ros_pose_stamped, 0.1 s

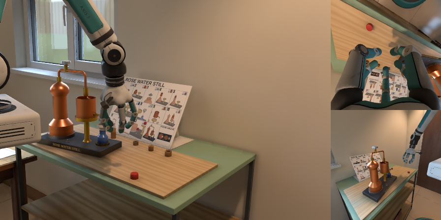R 453 -5 185, 16 14 -98, 24 95 18, 45, tips 0 -30 146, 28 -9 146, 18 25 147, -18 24 147, -28 -9 147. Base. Camera -105 -936 492, 62 75 -23, 78 -63 3
pose: {position: {x: 0.4532, y: -0.0046, z: 0.1848}, orientation: {x: 0.127, y: 0.986, z: 0.082, w: 0.071}}
gripper: {position: 0.0446}
thumb: {thumb_x: 0.0000, thumb_y: -0.0301, thumb_z: 0.1464}
index: {index_x: 0.0283, index_y: -0.0090, index_z: 0.1463}
middle: {middle_x: 0.0179, middle_y: 0.0248, middle_z: 0.1470}
ring: {ring_x: -0.0180, ring_y: 0.0243, ring_z: 0.1468}
little: {little_x: -0.0284, little_y: -0.0091, little_z: 0.1468}
base: {forward: 0.0000, left: 0.0000, turn_left: 0.000}

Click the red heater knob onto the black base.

pose: {position: {x: 0.4635, y: -0.0406, z: 0.1443}, orientation: {x: 0.113, y: 0.987, z: 0.086, w: 0.082}}
gripper: {position: 0.0450}
index: {index_x: 0.0286, index_y: -0.0091, index_z: 0.1464}
middle: {middle_x: 0.0181, middle_y: 0.0249, middle_z: 0.1465}
ring: {ring_x: -0.0182, ring_y: 0.0244, ring_z: 0.1468}
little: {little_x: -0.0286, little_y: -0.0094, little_z: 0.1469}
